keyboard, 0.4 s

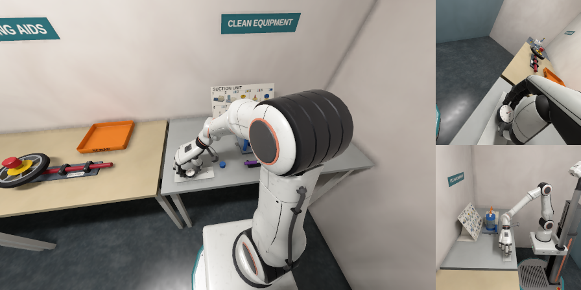R -143 650 406, 0 100 0, -99 0 -17, 41, tips 21 34 176, 34 97 178, 9 96 177, -14 57 90, -30 56 81. Base. Camera 691, 0 74 68, 100 0 0

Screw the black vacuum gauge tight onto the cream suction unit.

> r1 e27 x15 index 0 -1 0 middle 0 -1 0 ring -1 1 -6 little 0 1 -5
